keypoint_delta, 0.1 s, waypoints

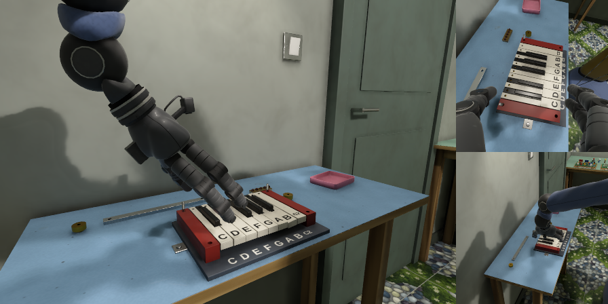R -44 156 405, 48 82 32, 60 -5 -80, 135, tips 0 -80 177, 15 78 178, -15 77 178. Base. Camera 1047, 0 20 98, 100 1 0

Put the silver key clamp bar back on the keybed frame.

R502494500465506474476509563t500511500i500480501m500480500 B500500500
